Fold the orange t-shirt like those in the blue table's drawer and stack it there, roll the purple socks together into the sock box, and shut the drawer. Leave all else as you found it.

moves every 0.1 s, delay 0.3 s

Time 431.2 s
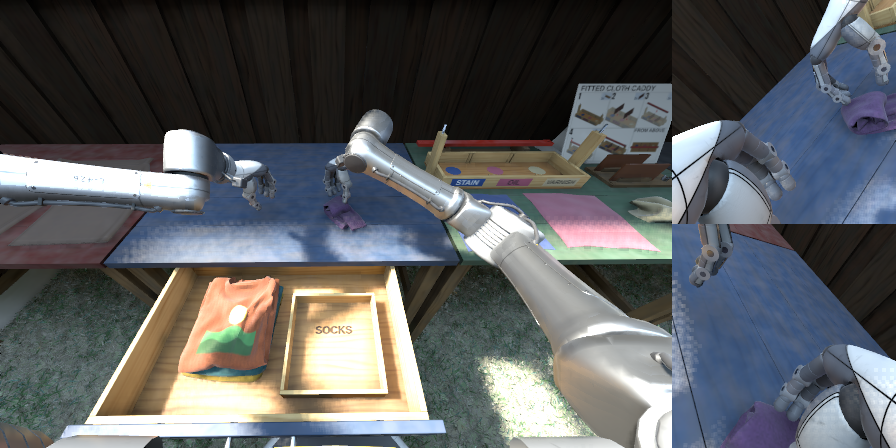C545 R504606388502599488440511580044t514521634i525581636m507581636r488581631e585584325 L452598373504599510463511408035t514475635i525424636m506424635r488423632e368529297 E500545

R501500499
hold
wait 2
R496501505497500498500
R491502512494500495500
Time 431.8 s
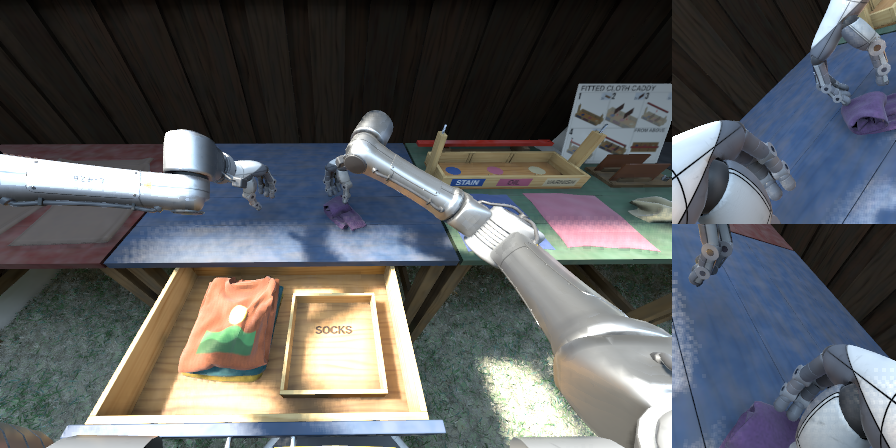C545 R504606388502599488440510580044t514521634i525581636m507581636r488581631e585585325 L452598373504599510464511407035t514475635i525424636m506424635r488423632e368529297 E500545

R488503516493499494500
R489503515493499494500t500499500i500501500m500501500r500501500
R492505510494500495500t500498500i500502500m500502500r500502500
R496508506494500495500
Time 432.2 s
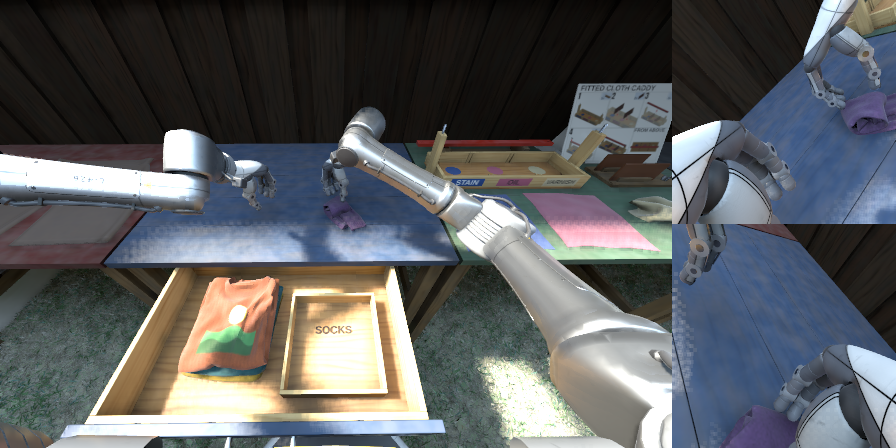C545 R501607391506598483441518579044t514521634i525581636m507581636r488581631e581582328 L452598373504599510464511407035t514475635i525424636m506424635r488423632e368529297 E500545

R498510503494500496500
R498510503495499496500r500501500
R499511502496499496500
R500511500496500496500
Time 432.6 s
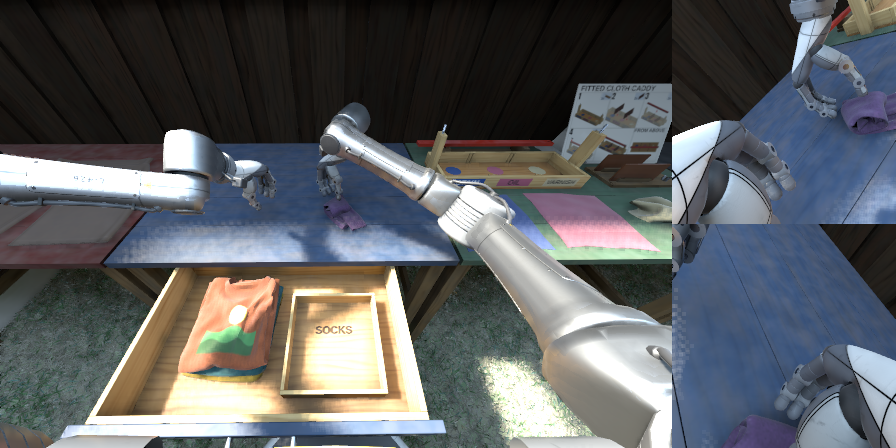C545 R499610395514595472442530576047t513519634i525582636m507583636r488583631e571576331 L452598373504599510464511407035t514475635i525424636m506424635r488423632e368529297 E500545

R500511499496500497500
R500511499496500497500t500503500i500497500m500498500r500498500
R501508499497500498500t501506500i500494500m500494500r500495500
R502503498499500498500
